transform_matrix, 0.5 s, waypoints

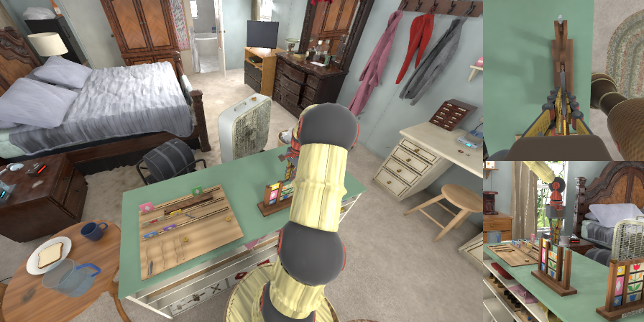R 377 -465 227, 0 0 -100, -97 26 0, 8. Base. Camera 40 133 954, 56 -45 -69, -63 -78 0
matrix: -0.255 -0.967 -0.001 0.377 -0.967 0.255 -0.003 -0.465 0.003 0.000 -1.000 0.227; gripper: 0.008
base: 0.000 0.000 0.000

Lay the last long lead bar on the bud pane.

matrix: -0.254 -0.967 0.001 0.378 -0.967 0.254 -0.004 -0.466 0.003 -0.002 -1.000 0.191; gripper: 0.000
